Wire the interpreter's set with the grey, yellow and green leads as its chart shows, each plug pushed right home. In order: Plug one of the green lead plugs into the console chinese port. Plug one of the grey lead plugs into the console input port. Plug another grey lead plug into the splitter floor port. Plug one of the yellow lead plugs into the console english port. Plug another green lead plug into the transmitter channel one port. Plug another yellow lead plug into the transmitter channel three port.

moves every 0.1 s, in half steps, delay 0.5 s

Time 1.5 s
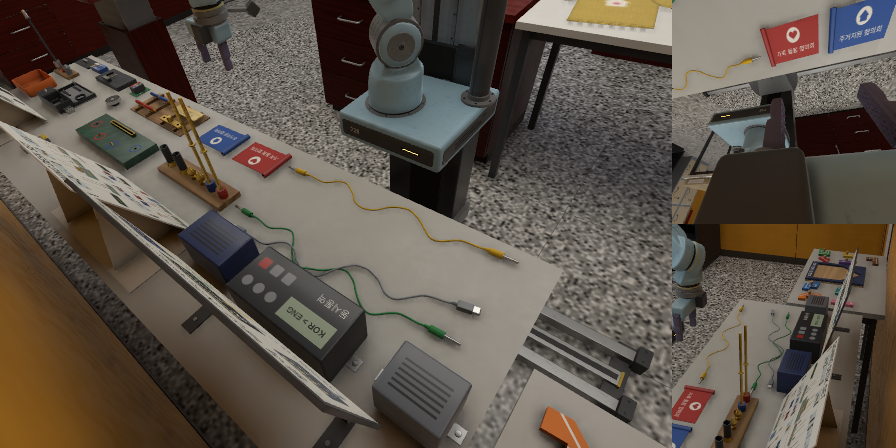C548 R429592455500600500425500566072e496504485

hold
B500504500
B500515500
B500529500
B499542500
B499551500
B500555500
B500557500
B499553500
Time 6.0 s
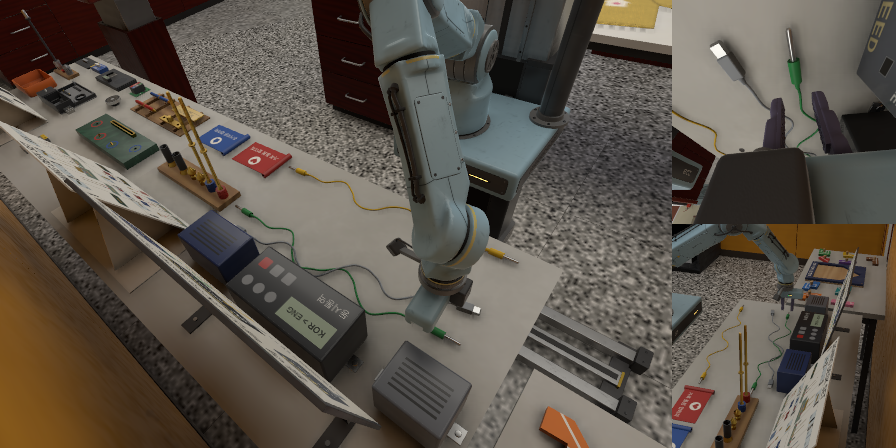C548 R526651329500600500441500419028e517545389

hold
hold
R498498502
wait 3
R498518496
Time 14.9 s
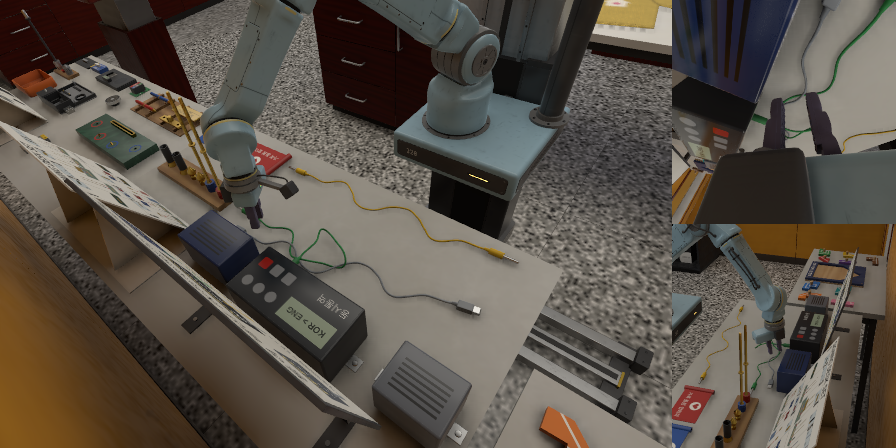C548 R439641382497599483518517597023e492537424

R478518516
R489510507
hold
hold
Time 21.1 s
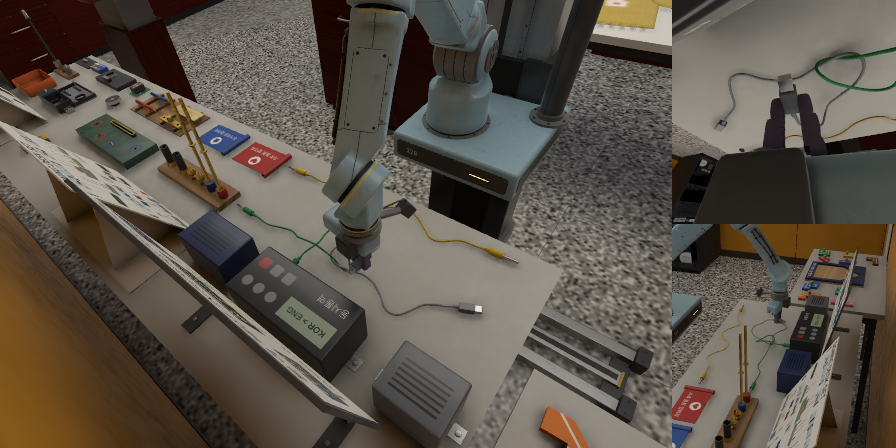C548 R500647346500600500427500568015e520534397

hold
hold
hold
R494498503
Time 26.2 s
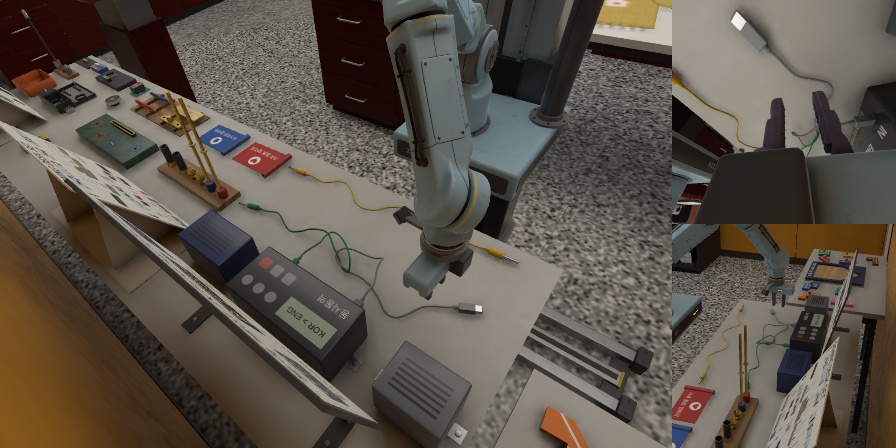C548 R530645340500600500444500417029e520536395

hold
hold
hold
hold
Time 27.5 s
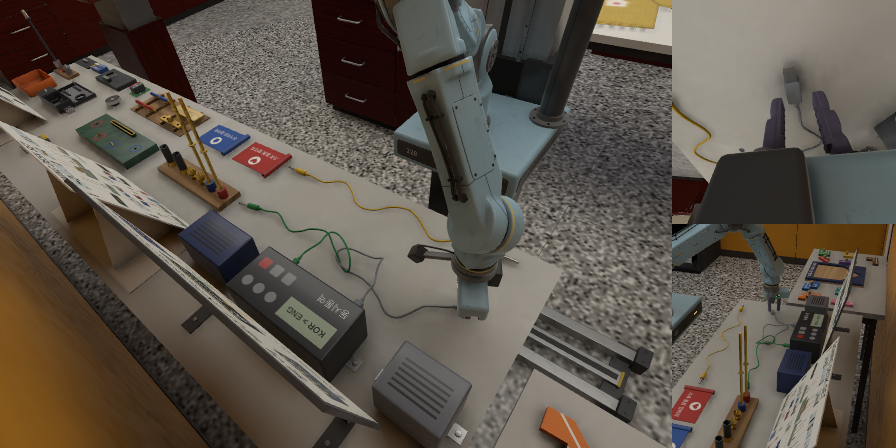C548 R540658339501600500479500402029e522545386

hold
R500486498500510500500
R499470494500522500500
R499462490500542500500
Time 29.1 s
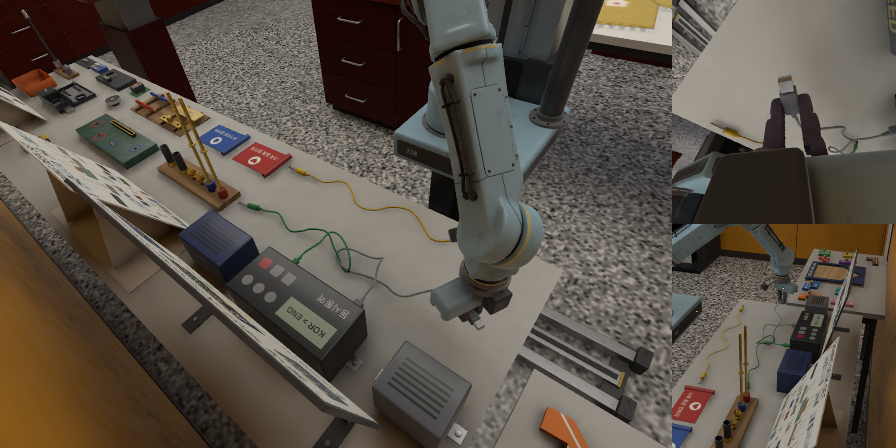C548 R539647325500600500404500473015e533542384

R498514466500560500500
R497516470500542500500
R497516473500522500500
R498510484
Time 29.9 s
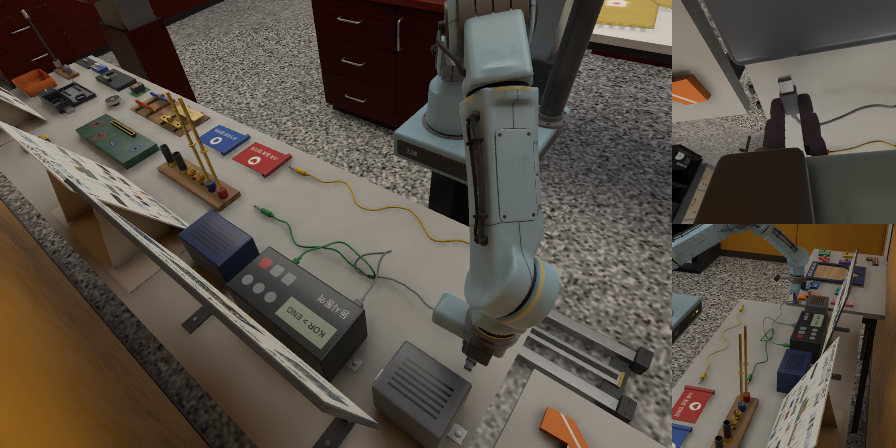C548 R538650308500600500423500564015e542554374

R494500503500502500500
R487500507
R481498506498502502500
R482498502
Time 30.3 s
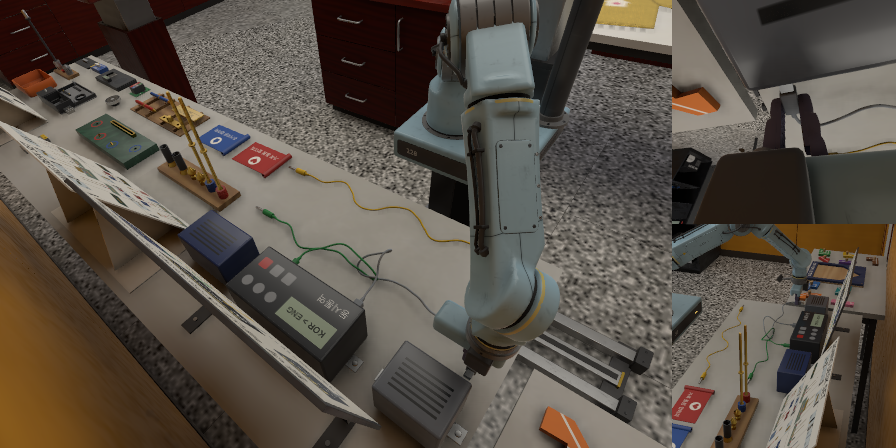C548 R538651307500600500424500565015e542554374

R484498496
R487500490
R489500489
R491500491
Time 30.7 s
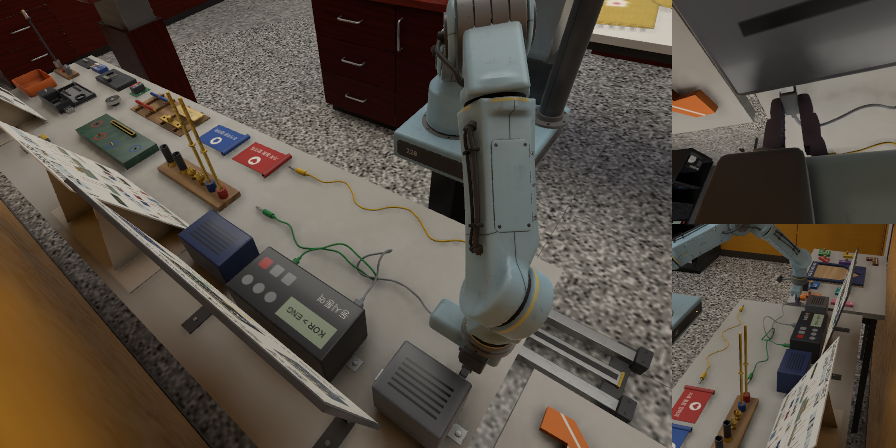C548 R535651308500600499425500566015e541553374

R493500491
R493500491
R489500489
R487500486
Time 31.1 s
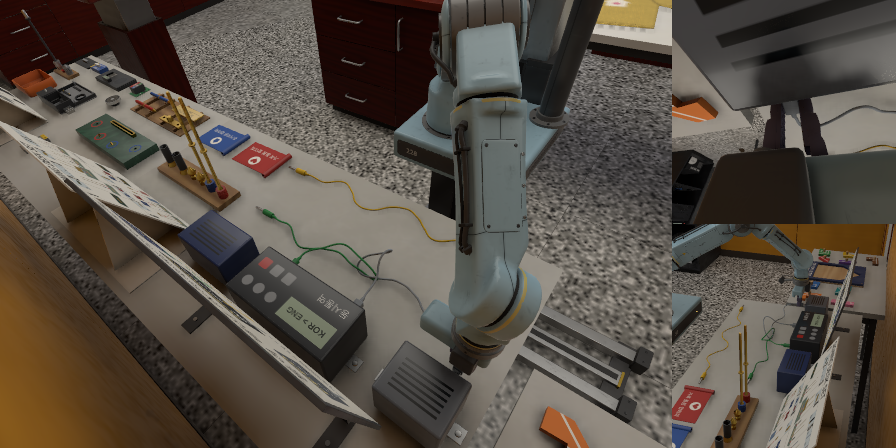C548 R532651306499600499425500566015e540555374

R485500486
R485500486
R486500484
hold
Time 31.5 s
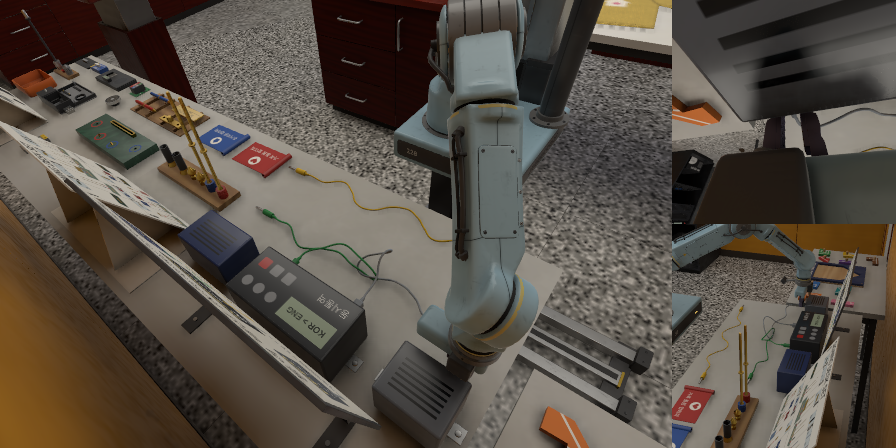C548 R531651304500600500425500566015e539557373

R494500495
R498500500
R498500502
hold
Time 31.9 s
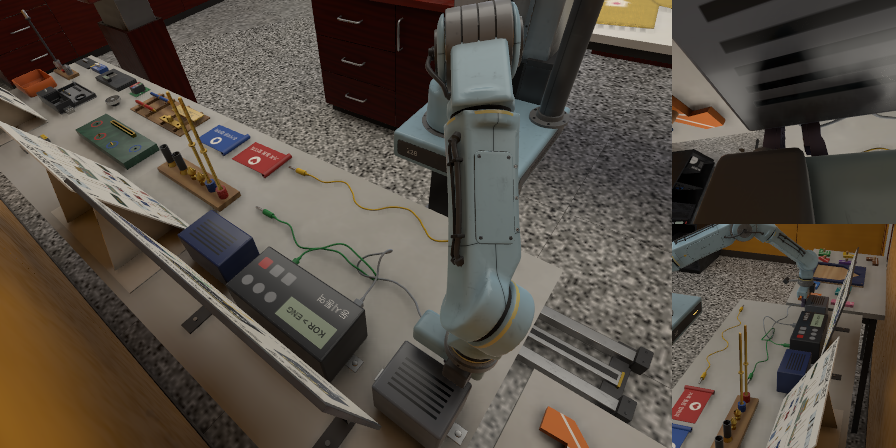C548 R530651303500600500425500566015e539559372

hold
R498498502500500500514
hold
hold
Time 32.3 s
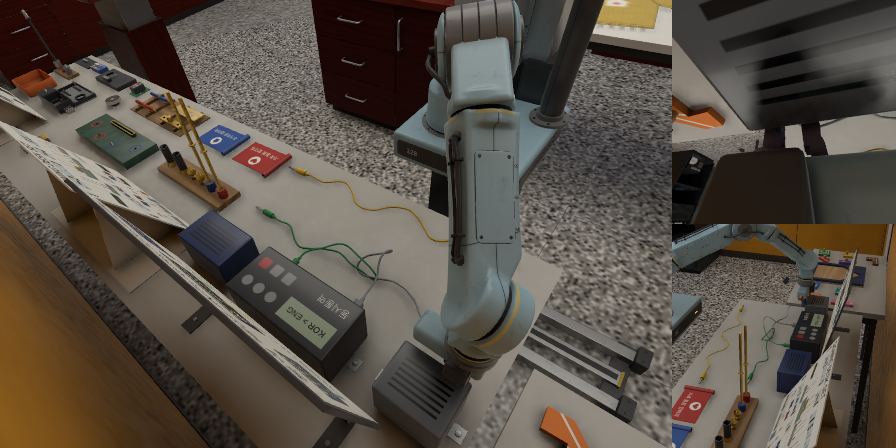C548 R530651303500600499425500566015e539558373

hold
R502492500
R508478501
R515468508
R522468521502498500500
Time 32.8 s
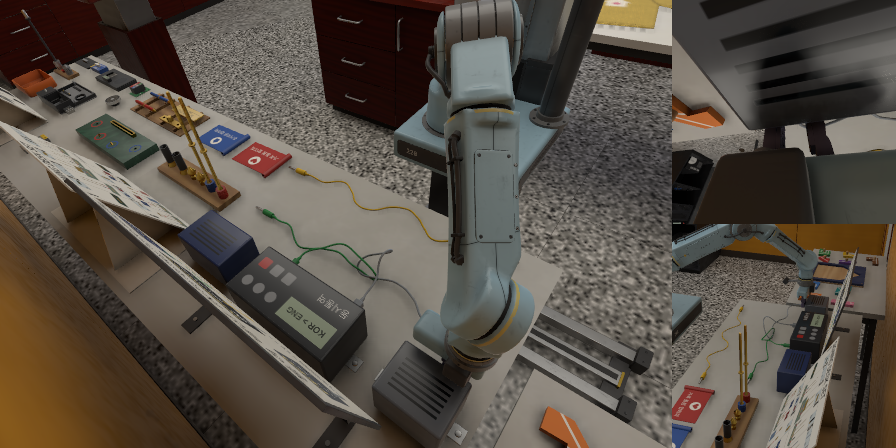C548 R530651303500600499424500566029e539558373

R529468542502480500500
R541468567500454500500
R545470584500436500500
R546478592500428500500
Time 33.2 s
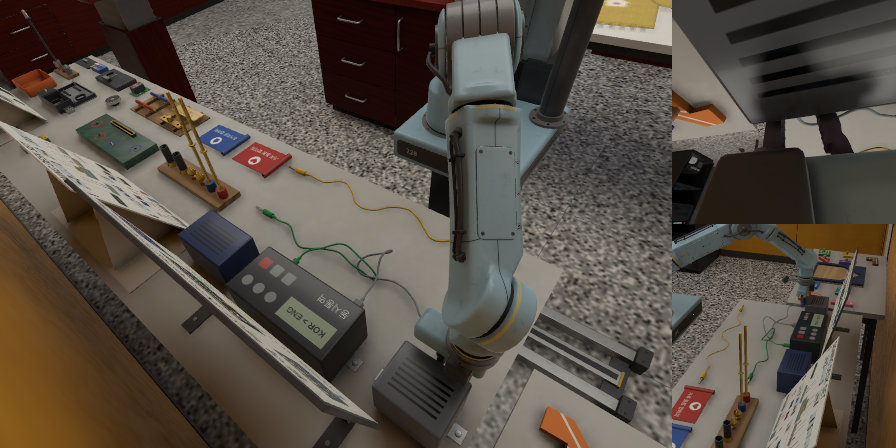C548 R531648303500600499425500566029e540555374

R546490594500426500500e488442551
R547498596502424500500
R545504598502424498500
R543510598500426498500
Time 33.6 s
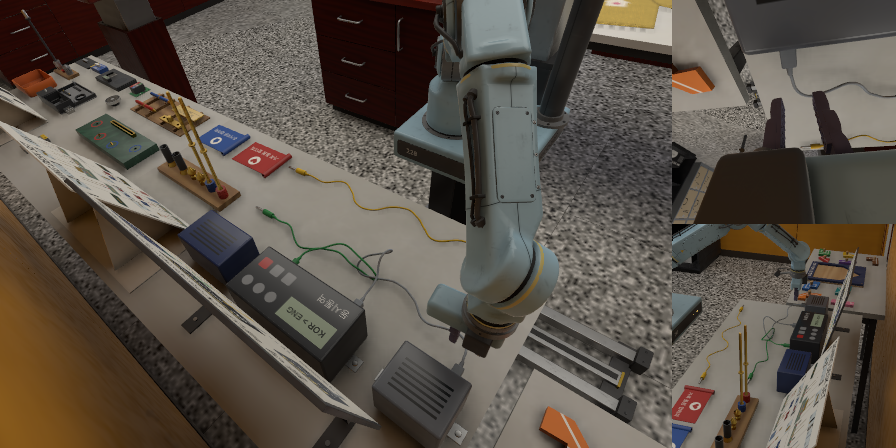C548 R538641314500600499411500546029e541541383

R541516597500426500500
R539522595500426500500
R538528589502430500500
R533534582502440500500
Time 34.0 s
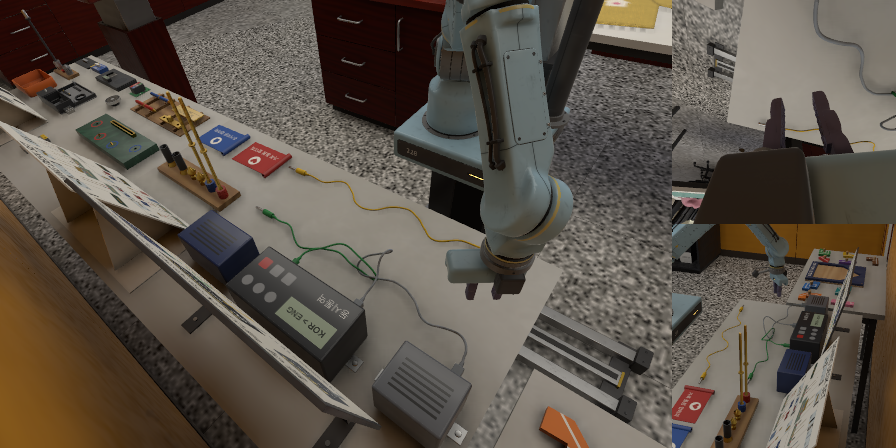C548 R549639335500600499400499492029e540530393

R529534566500456500500
R517530542500478500500
R509522523
R503512508
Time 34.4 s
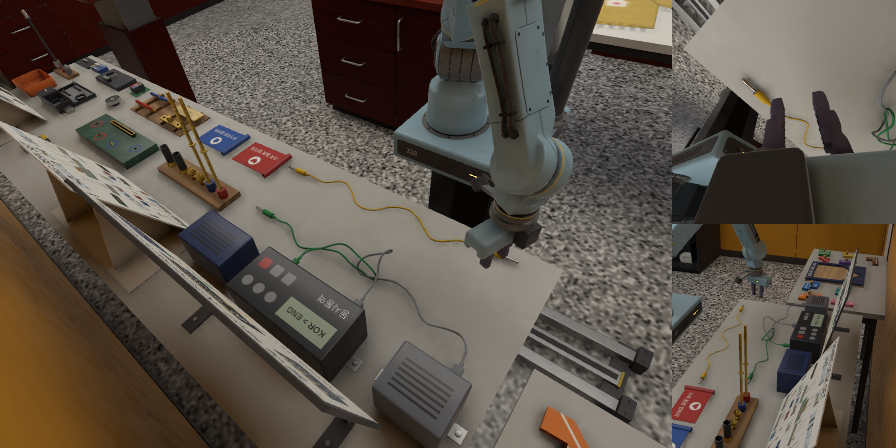C548 R558644356500600499421500439029e541524398

hold
hold
hold
hold
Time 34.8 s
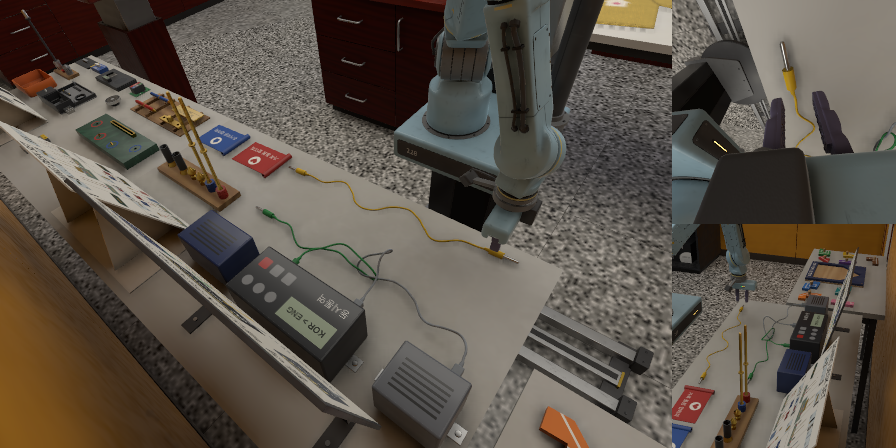C548 R563651368500600500440500420029e547525396

R496516496
R495534491
R495540491
R497536494500500500471
R498524496
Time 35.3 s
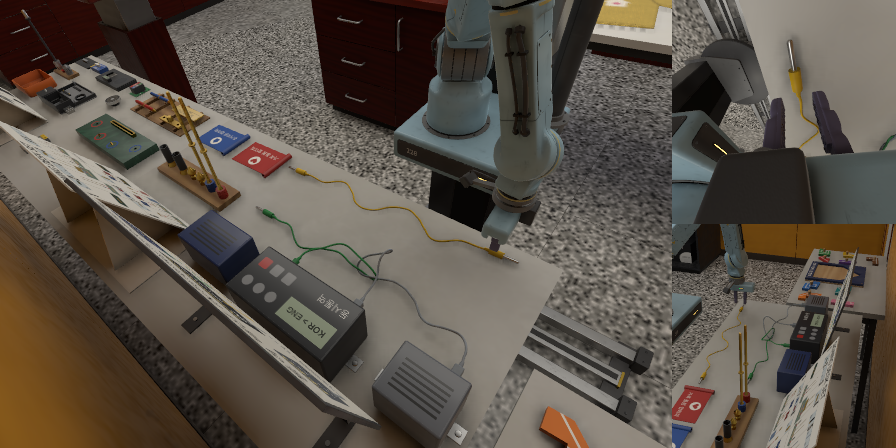C548 R563651369500600500440500420029e547525396

hold
R500500500
hold
hold
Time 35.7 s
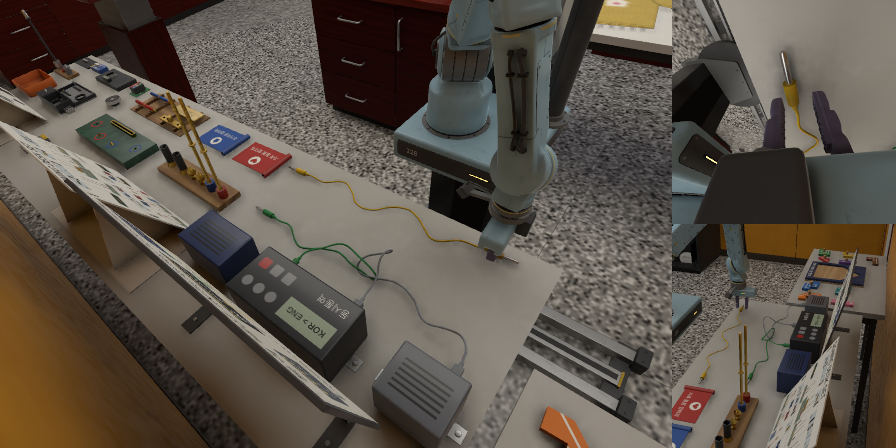C548 R562659367500600500440500420028e549531389

hold
hold
R498478500500502500500
R494450499500508500500
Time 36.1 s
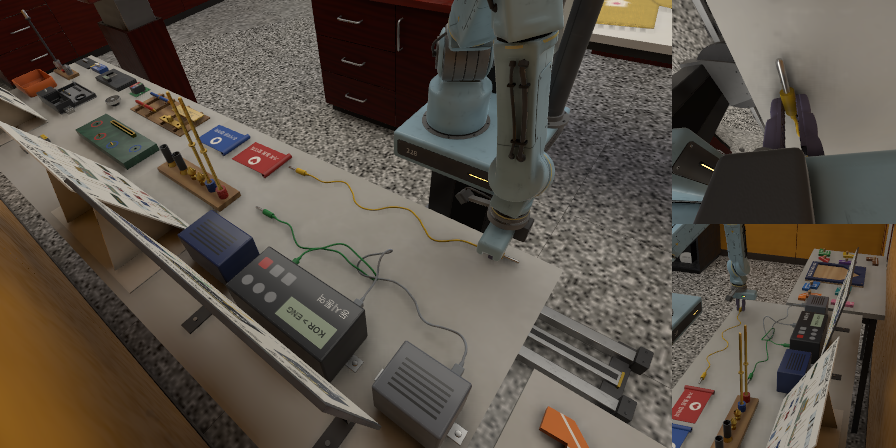C548 R562660367500600500440500420013e550532388

R478420495500530500500
R459402491500554500500
R429408484500570498500
R404428479500576498500
R382460474502576500500
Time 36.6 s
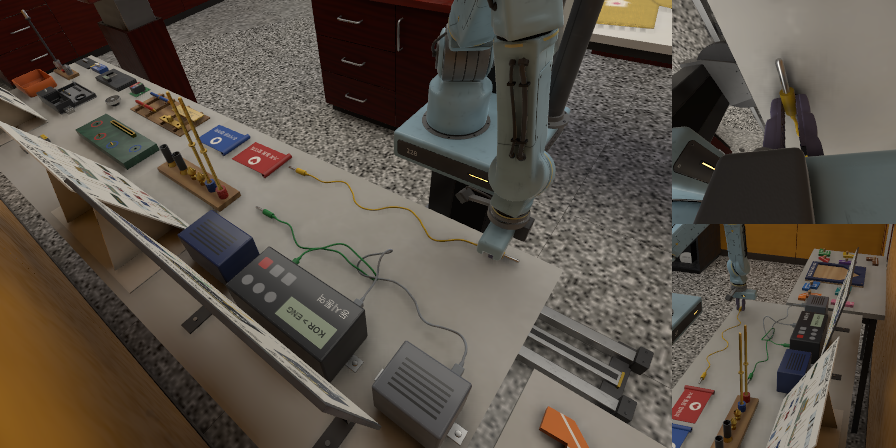C548 R562657367500600500439500421012e547528392

R376486474502576500500
R376510472500576500500
R374524471500576500500
R378536472500576500500
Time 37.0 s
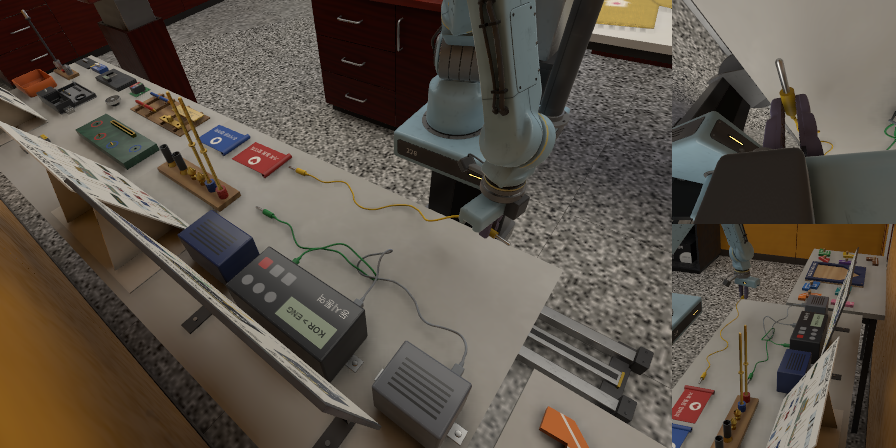C548 R547636364500600499408500460012e537518409

R380546472500574502500
R394552476500564502500
R410552480500552500500
R435544484500532500500
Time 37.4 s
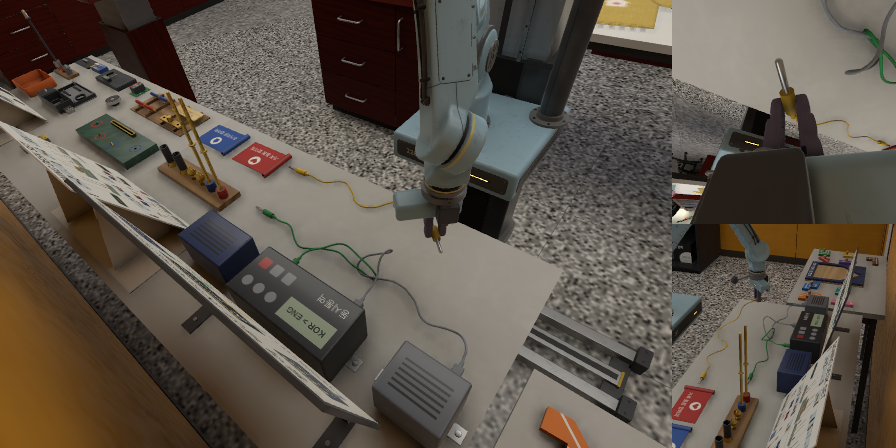C548 R523636359500600500400500510012e527522408

R463532490
R485516494
R494504497
hold
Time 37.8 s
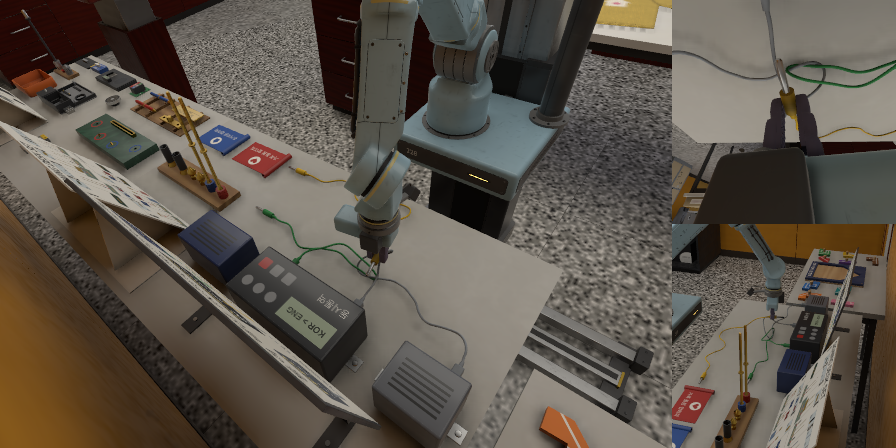C548 R498646354500600500419500558012e516533401

hold
hold
R493500505
R485498508
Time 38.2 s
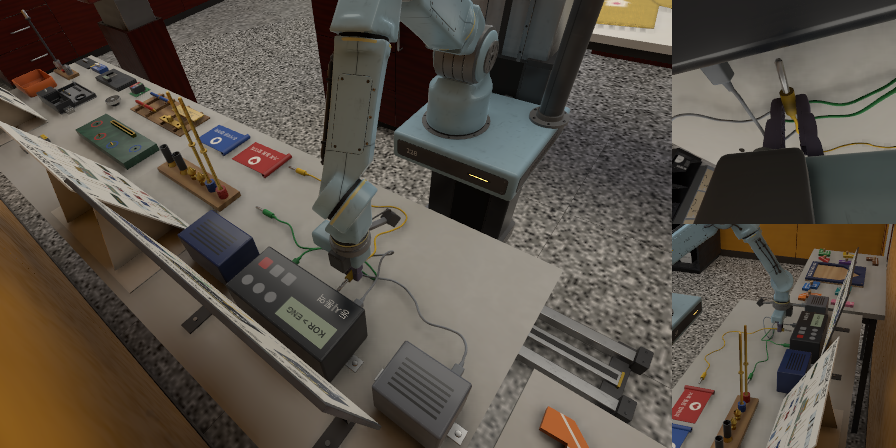C548 R491652352500600500424500565012e513537399

R479498508500500502500
R478498501
R483500494
R485500490
R491500491
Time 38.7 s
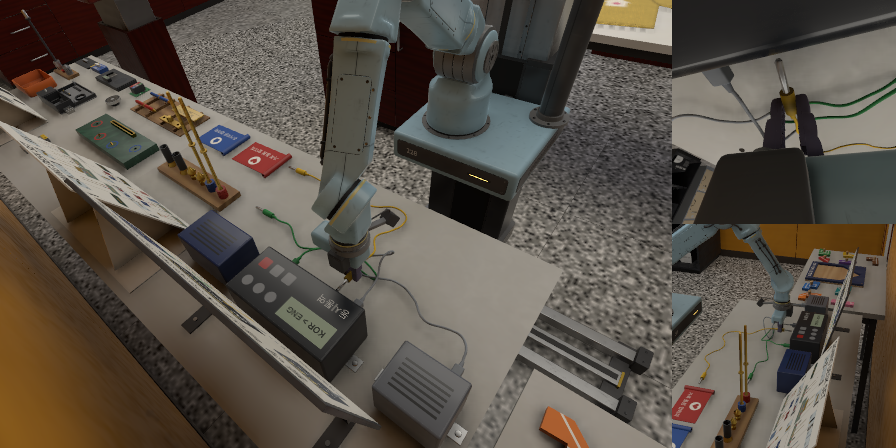C548 R490651352500600500424500565012e512537399

R493500491
R493500491
R491500489
R486500484
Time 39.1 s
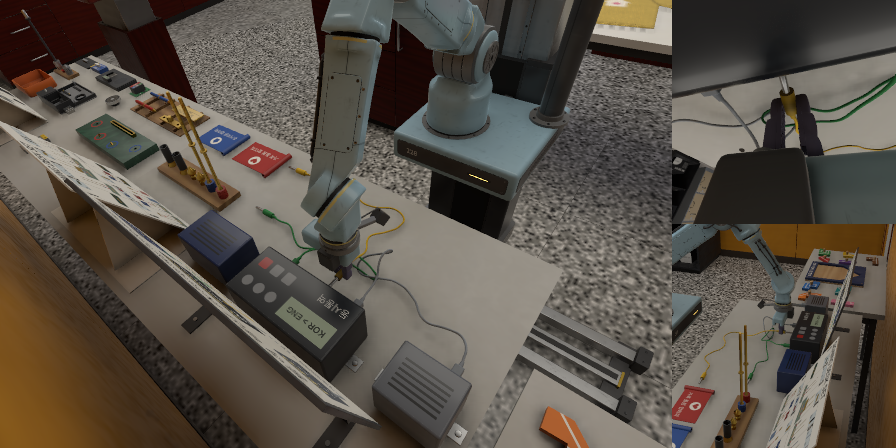C548 R486651352499600500424500565012e511539399

R480498480
R482500480
R480500478
R482500480
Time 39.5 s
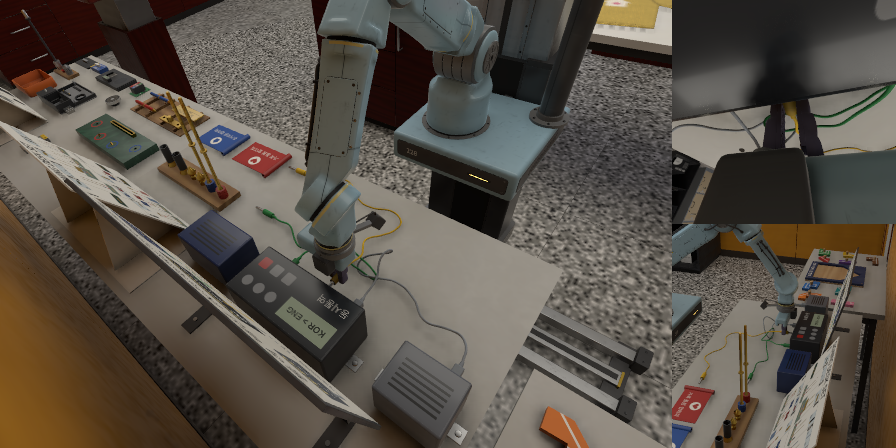C548 R484651351500600500424500565012e510540398

R480500480
R485500486
hold
R494500495
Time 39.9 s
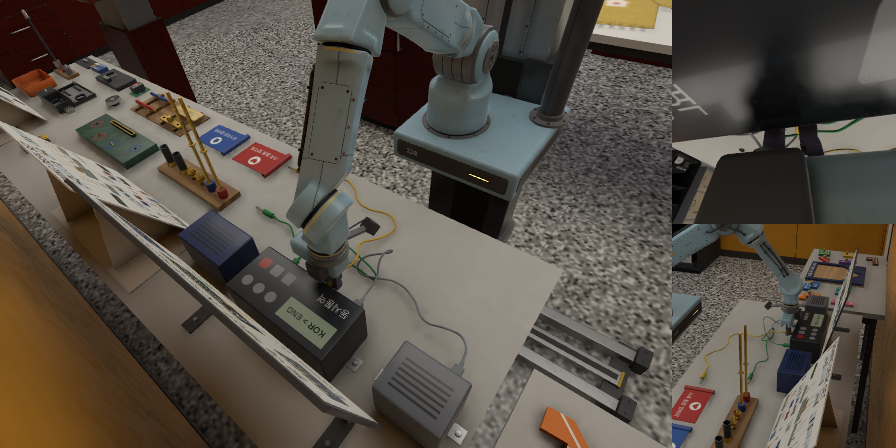C548 R481651347500600501424500565012e509543397

R498500500
R498498502
hold
R500498502
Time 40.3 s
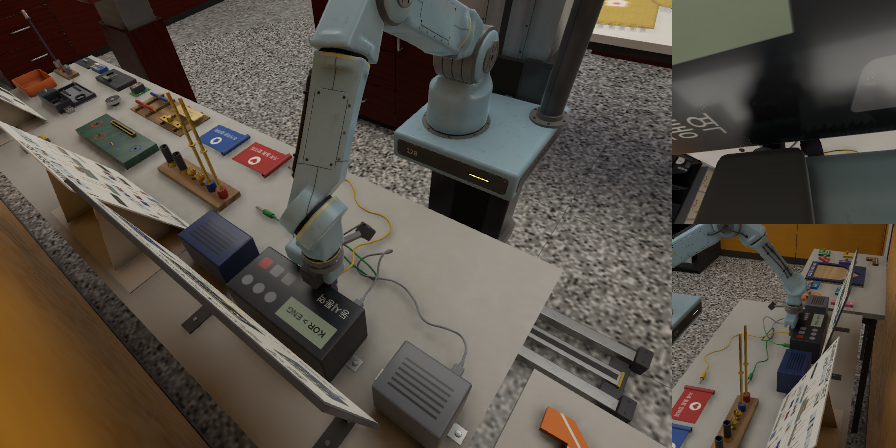C548 R480651345500600501424500565012e508544396

hold
R500498502500500500516
hold
hold
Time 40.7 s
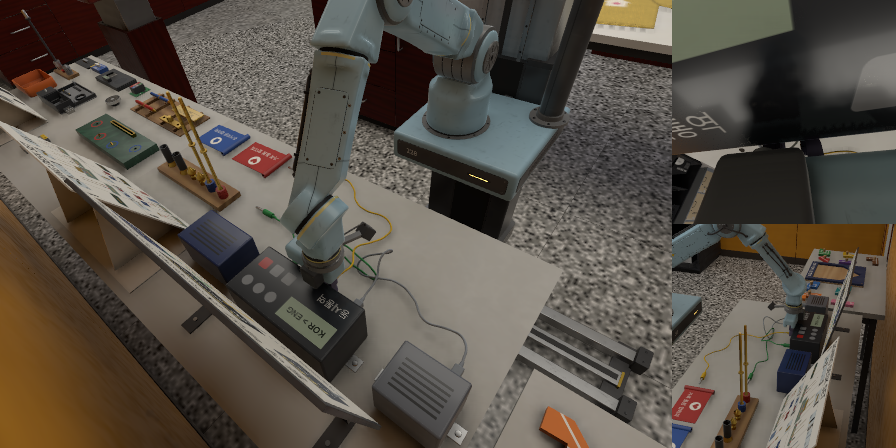C548 R480651345500600500424500565012e508544397

hold
R500498502
R504484500e501490508
R510470503
R509464511500502500500
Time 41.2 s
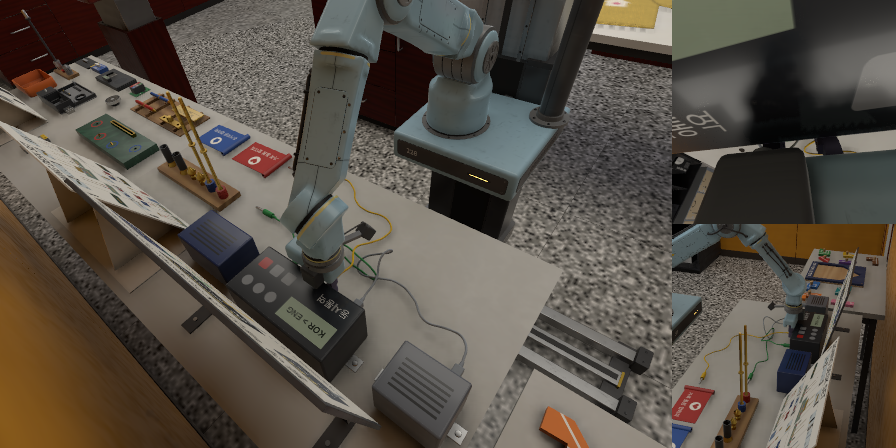C548 R480651345500600500424500565029e508544397

R501466524500508500500
R482466550500530500500
R463468572500552500500
R448478585500564500500
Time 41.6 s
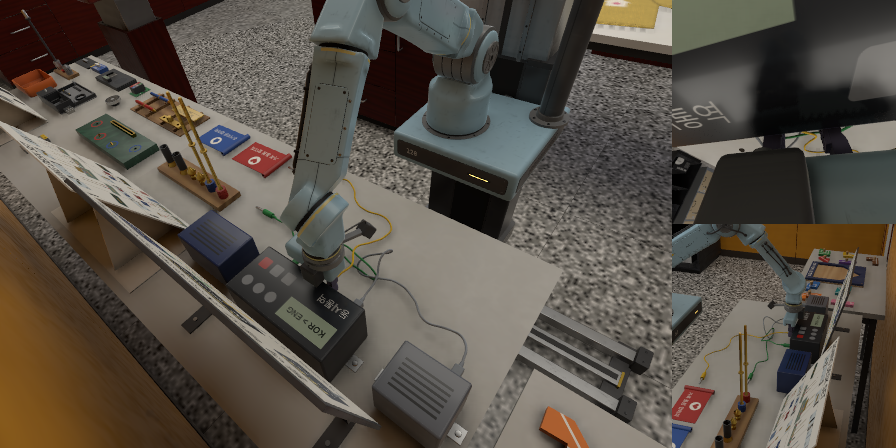C548 R480648346500600500424500565029e509541398

R442490586500568500500
R438500585502570498500
R436506585502572498500
R434514583500570500500
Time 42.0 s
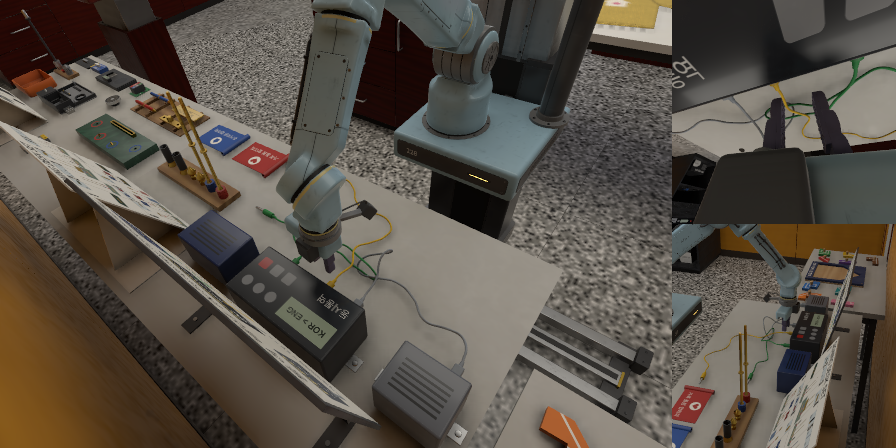C548 R477640356499600499440500580029e510533405

R432518583500570500500
R433522579500570500500
R433526577500570500500
R438530569500562500500
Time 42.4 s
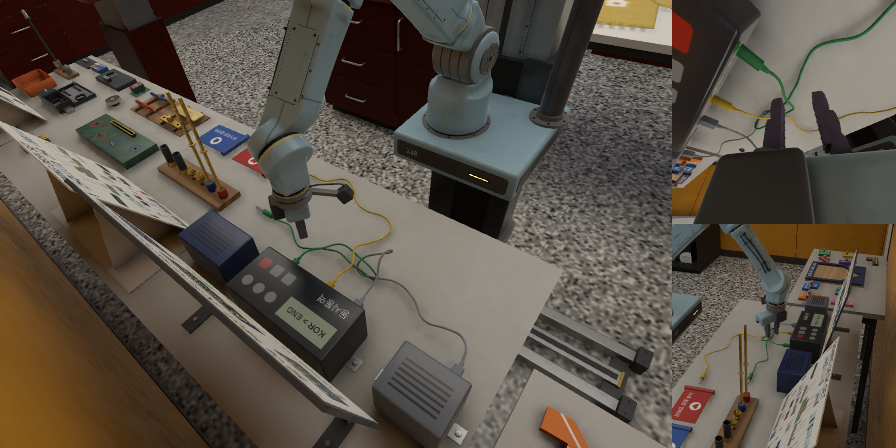C548 R464640375500600500490500599029e507531412

R443534558500550500500
R459530540502528500500
R473522525
R489512511500500500500
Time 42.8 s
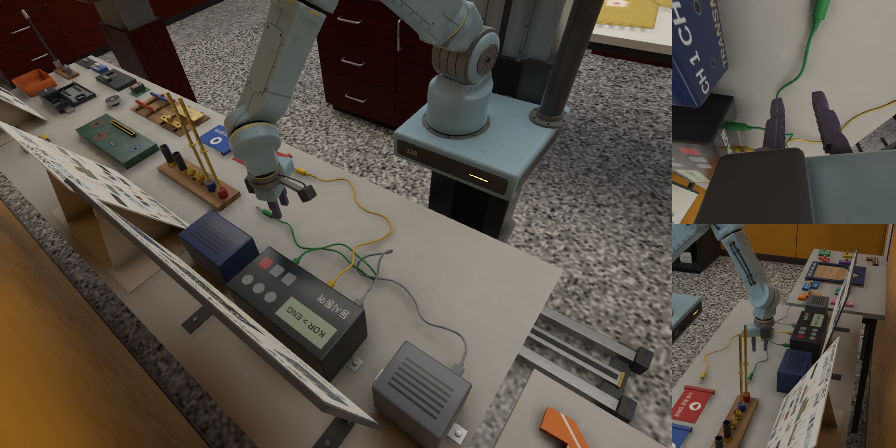C548 R448645395500600500548500588029e500534417

R496504504
hold
R500500500
hold
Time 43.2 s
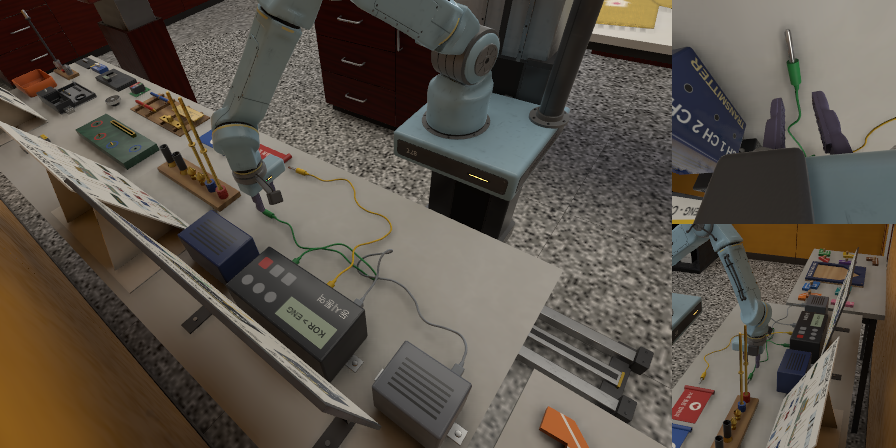C548 R440651402500600500563500578029e493540418

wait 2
R502516502
R503532506
R505540507
R506536505500500500472
R504524502
